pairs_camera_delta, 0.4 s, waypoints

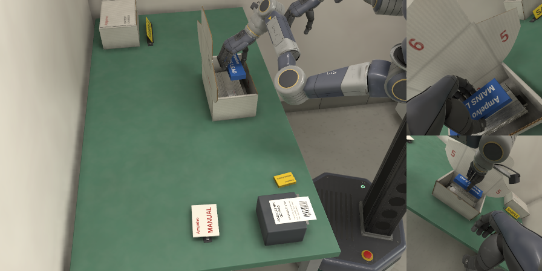R 350 -385 1480, 2 69 72, -99 11 -8, 50, tips 15 14 124, 21 79 126, 4 79 125, -12 80 121, -27 82 109. L 109 -264 1446, 1 69 72, 99 -12 10, 50, tips 16 -15 124, 21 -81 125, 4 -80 125, -13 -79 122, -28 -90 109. Base. Camera 1019, -1 -69 -72

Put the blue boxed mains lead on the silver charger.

R: position x=+0 y=+0 z=+0 grip=+1 thumb thumb_x=+0 thumb_y=+0 thumb_z=+0 index index_x=+0 index_y=+0 index_z=+0 middle middle_x=+0 middle_y=+0 middle_z=+0 ring ring_x=+0 ring_y=+0 ring_z=+0 little little_x=+0 little_y=+0 little_z=+0 | L: position x=-12 y=+27 z=+23 grip=-15 thumb thumb_x=-1 thumb_y=-11 thumb_z=-2 index index_x=+0 index_y=+4 index_z=+0 middle middle_x=+0 middle_y=+5 middle_z=+0 ring ring_x=+1 ring_y=+2 ring_z=-1 little little_x=+0 little_y=+1 little_z=+0 | base forward=+0 left=+0 turn_left=+0.0
